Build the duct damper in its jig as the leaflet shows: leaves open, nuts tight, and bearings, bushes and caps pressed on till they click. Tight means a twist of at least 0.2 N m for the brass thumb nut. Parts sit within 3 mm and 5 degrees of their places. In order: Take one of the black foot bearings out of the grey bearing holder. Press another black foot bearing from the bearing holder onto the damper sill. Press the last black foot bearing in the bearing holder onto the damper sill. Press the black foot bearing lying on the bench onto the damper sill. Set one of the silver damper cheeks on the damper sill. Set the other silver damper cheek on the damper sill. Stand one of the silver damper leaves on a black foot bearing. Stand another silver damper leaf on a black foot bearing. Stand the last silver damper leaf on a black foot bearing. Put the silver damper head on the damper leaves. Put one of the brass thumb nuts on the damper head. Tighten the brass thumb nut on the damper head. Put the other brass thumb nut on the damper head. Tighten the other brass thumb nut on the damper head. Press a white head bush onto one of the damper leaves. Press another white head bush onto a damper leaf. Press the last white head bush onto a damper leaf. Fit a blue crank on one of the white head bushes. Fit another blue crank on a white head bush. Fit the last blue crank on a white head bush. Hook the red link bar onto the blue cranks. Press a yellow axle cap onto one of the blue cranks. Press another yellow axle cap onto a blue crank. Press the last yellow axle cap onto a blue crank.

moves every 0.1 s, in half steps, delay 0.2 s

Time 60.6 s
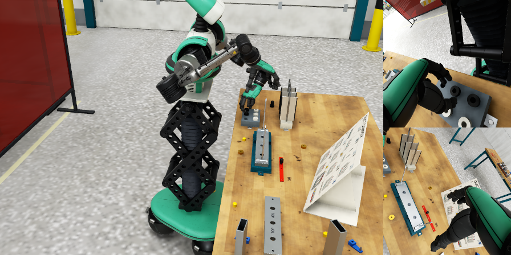C529 R563657614500600500590500544096t515488623i521606624m504606625r487607622l472604602e475657608 L568737727500600500575500566036t515479624i524428626m506428625r490460566l479461559e563697818

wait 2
L500504500
L498510501
L498518501
L500524500
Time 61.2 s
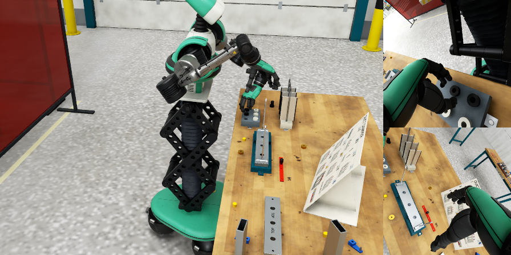C529 R563657614500600500590500544096t515488623i521606624m504606625r487607622l472604602e475657608 L568738726500600500575500566036t515479624i524428626m506428625r490460566l479461559e563697818

L500520500
L500512500
hold
L498502501
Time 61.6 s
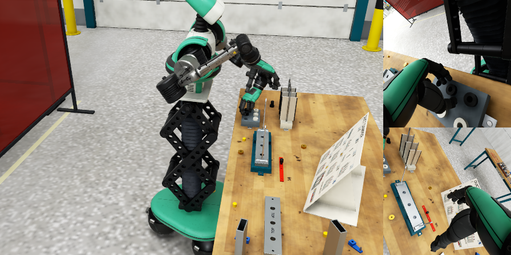C529 R563657614500600500590500544096t515488623i521606624m504606625r487607622l472604602e475657608 L568742727500600500575500566036t515479624i524428626m506428625r490460566l479461559e562698818

Lt500497500i500504500m500503500
L500500500t500494500i500506500m500505500
Li500506500m500505500
Lt500495500i500506500m500505500
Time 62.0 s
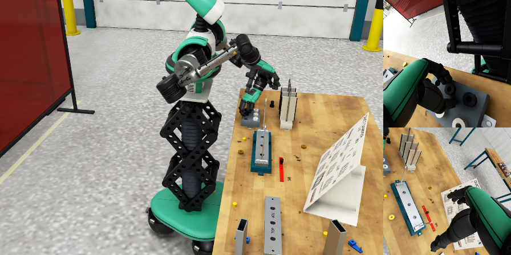C529 R563657614500600500590500544096t515488623i521606624m504606625r487607622l472604602e475657608 L568743727500600500575500566031t515476625i524431626m506431625r490460566l479461559e562699818

Lt500495500i500506500m500505500
Lt500495500i500506500m500505500
Lt500500499i500502500m500506500
Lt500496499i499503499m500502499
